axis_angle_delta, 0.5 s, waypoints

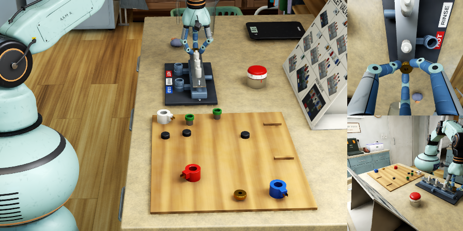R 472 -499 939, 0 -1 -100, 49 87 0, 24, tips 0 -17 146, 19 8 146, -18 11 146. Base. Camera -1285 -414 1697, 87 0 -50, -1 -100 -2

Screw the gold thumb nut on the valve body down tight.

position: 0.0 0.0 0.0; rotation: 0.01 -0.01 -1.00 62.7; gripper: 0.8; thumb: 0.0 1.0 -0.5; index: -1.9 -0.6 -0.9; middle: 1.6 -1.0 -0.8
base: 0.0 0.0 0.0
